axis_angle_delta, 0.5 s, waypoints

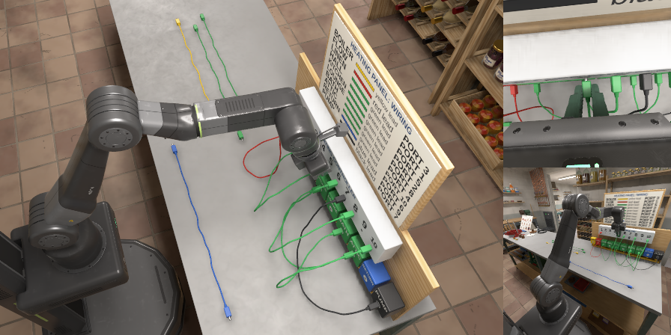R 743 -140 225, 40 -1 -92, -1 -100 0, 13. Base. Camera 377 -622 1178, 18 49 -85, 94 -35 0

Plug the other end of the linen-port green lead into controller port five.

position: 0.6 0.0 -0.1; rotation: 0.29 -0.93 -0.21 0.7; gripper: 0.0
base: 0.0 0.0 0.0
